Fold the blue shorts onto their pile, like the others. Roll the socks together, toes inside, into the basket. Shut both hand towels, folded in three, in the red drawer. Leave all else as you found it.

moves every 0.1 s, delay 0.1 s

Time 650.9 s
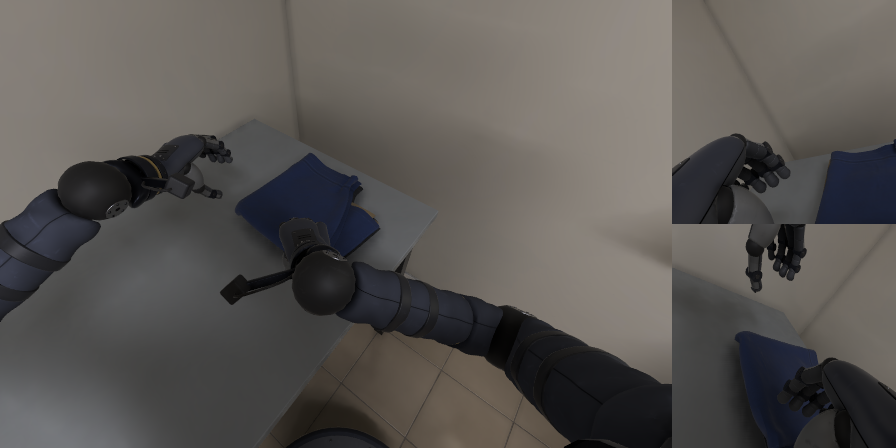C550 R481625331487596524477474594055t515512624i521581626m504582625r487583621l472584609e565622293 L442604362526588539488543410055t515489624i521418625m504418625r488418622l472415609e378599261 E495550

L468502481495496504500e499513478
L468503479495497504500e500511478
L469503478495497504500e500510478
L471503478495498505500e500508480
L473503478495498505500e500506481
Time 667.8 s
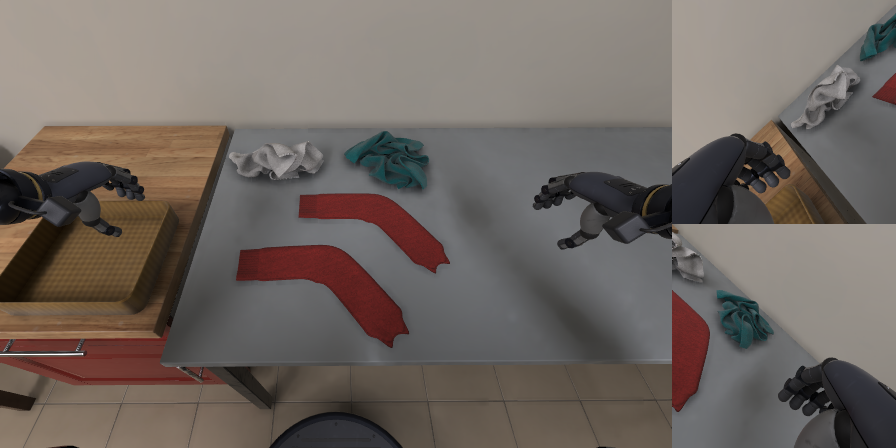C552 R590607331497598517483483597059t515510624i521584626m504584625r487584621l472586609e634583231 L412607338503598517480518404055t515489624i521418625m504418625r488418622l472415609e377606245 E500552

R491506503499497500500 L525502519499510501500
R488507504499496500500t500501500r500499500l500499500 L531504522499513501500t500498500
R486508504499495499500t501506500i500498500m500499500 L535505525499515501500t500499500m500501500
R484509505498494499500t500502500r500498500l500498500 L537506527499516500500m501500500
R484511505498495500500t500504500i500498500m500498500e504479517 L538508527499517500500m500501500
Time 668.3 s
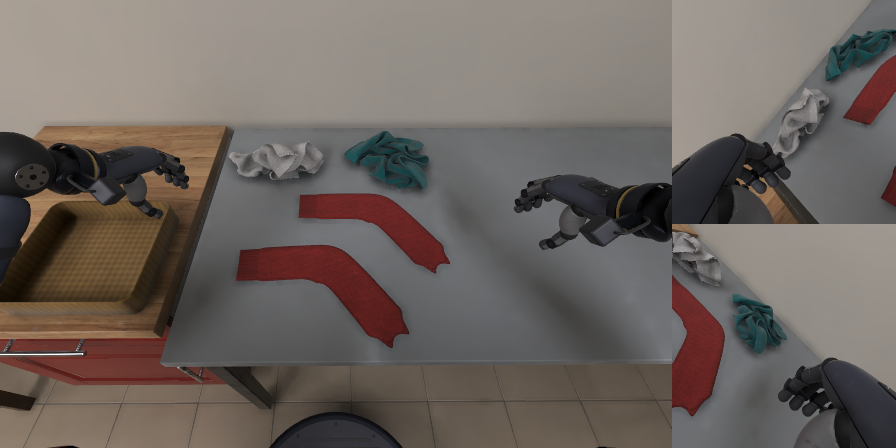C552 R582611333497599514475485596054t515513624i521582626m504583625r487583621l472585609e637573237 L429610350505599513456514411053t515487624i521419625m504419625r488418622l472416609e381605263 E500552

R486512505498495500500t500499500i500500499m500499500e500500515 L538510526499517501500t500499500m500500501r500501500l500501500e525508537
R485512506499494500500i500499500m500499500 L537511525499517501500i500501500m500501500
R484512506499494500500t500500499r500499500l500499500 L537511523499517500500
R484513506498495500500t500501500i500498500m500499500 L535511522499517500500
R484514506498495500500t500501500i500499500r500498500l500498500 L533512520499517501500r500501500l500501500
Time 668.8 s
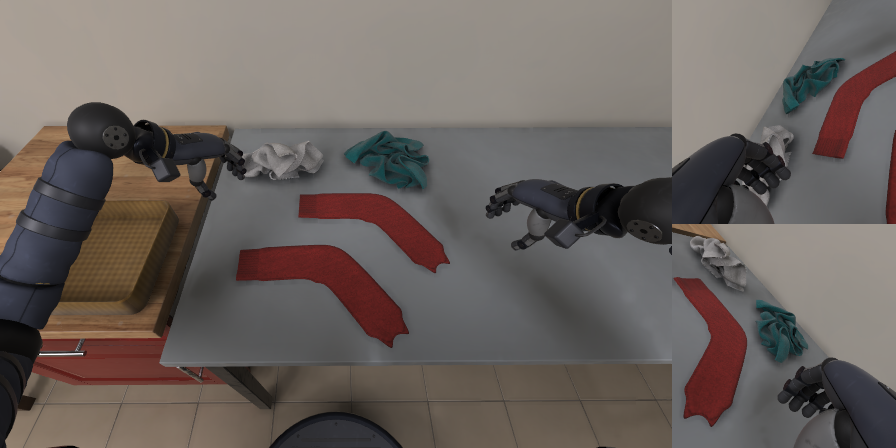C552 R574618336496599511465489593053t515514624i521581625m504581626r487582621l472583609e634582245 L449616364507599508430511430052t515486624i521420625m504420625r488419622l472417610e395607282 E500552

R483514507499494499500t500505500i500498500m500498500l500499500 L533513519499516501500i500501500m500501500
R484514507499494499500t500501500i500499500m500499500l500499500 L533514518499516500500m499500500r500501500
R484514507498495500500t500505500i500497500m500498500 L532514517500517501500t500495500i500503500m500501500
R483515508498495500500t500500501i500499500m500499500r500499500l500499500 L533514516500517501500t500499500i500500501m500500501r500501500l500501500
R481515510499494499500t500499500m500499500 L534516516500516501500t500496500i500502500m500502500
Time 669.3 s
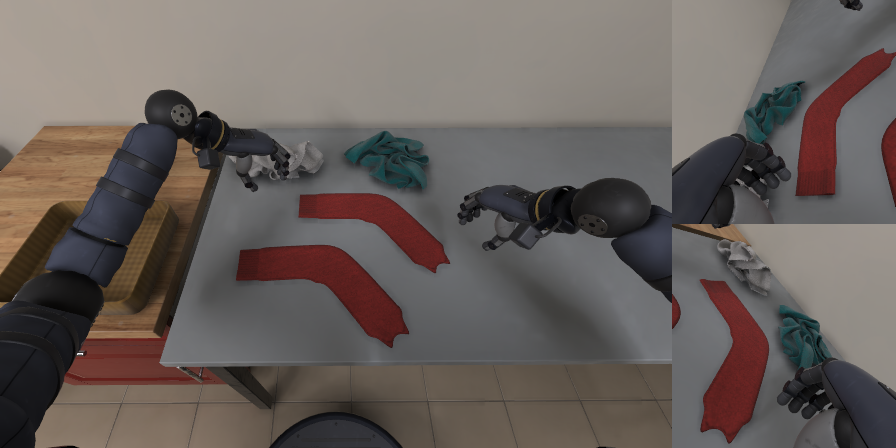C552 R565626340496600507455492589046t515518624i521578625m504579626r487580621l472582609e628595254 L468624373507600504411508456048t515484624i521422625m504420625r488420622l472419610e410605297 E500552

R480516511499494499500m500499500r500498500l500499500 L535518516500516502500t501500500i500501500m500501500r500501500
R480516511498495499500 L535519515500517502500t500501500i500501500m500501500
R481518511498495499500t500501500i500499500l500499500 L532521513500517502500t500501500m500501500r500501500l501501500
R484520510499494499500t500501500m500499500 L527524511500516502500
R488522507499494499500 L521526508500515502500
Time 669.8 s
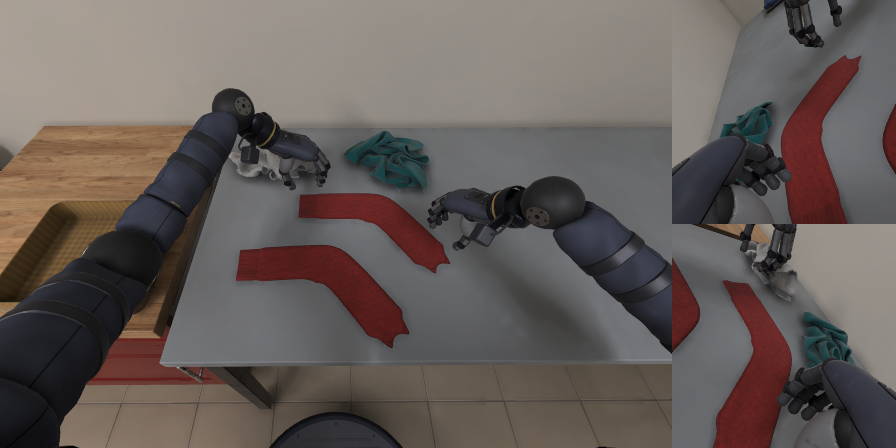C552 R555636345498600503446496584047t515516624i521578625m504578626r487578622l472580609e619604263 L485635381504600501401504486047t515484624i521422626m504422625r488421622l473420610e431598308 E500552

R493524504499496499500 L512527505500513501500
R497525502499498500500 L504527502500509501500
R499524500500499500500 L501525500
R499521499 L500521500
R499512499 L499513499500500500500
